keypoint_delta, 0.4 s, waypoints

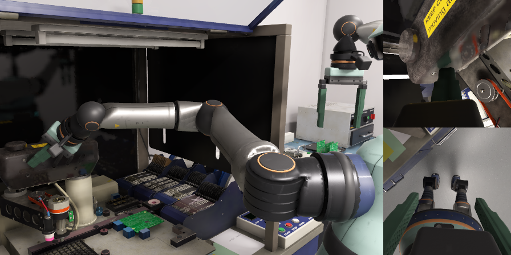R 374 165 840, 0 100 0, 100 0 -2, 80. L -403 271 831, -77 58 28, 64 74 22, 0. Camera 1435, 0 21 98, 100 -1 0

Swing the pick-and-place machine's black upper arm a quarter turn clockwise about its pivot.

R499500500501500500501500500 L482503514499500499494492497
